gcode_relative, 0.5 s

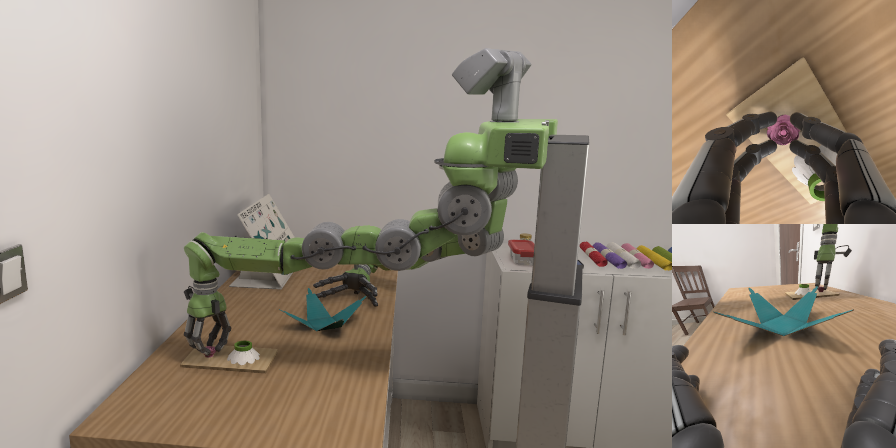R 511 -139 33, -2 98 -21, 100 2 0, 126, tips 18 -101 127, 18 102 129, -18 98 133, -18 -102 129. L 682 340 35, 0 0 -100, -35 -94 0, 13, tips 18 14 145, 18 -16 146, -18 -16 145, -18 15 146. Base. Camera -142 1403 657, 39 -89 -22, -91 -40 0

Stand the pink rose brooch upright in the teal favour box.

T2 G91 G1 X-0.5 Y0.3 Z16.8 A0.0 B0.0 C0.0 S0.0
T2 M100 (thumb) 0.3 -7.3 -2.5
T2 M100 (index) 0.0 10.1 -3.8
T2 M100 (middle) 0.0 9.6 -3.7
T2 M100 (ring) 0.0 -9.5 -4.0
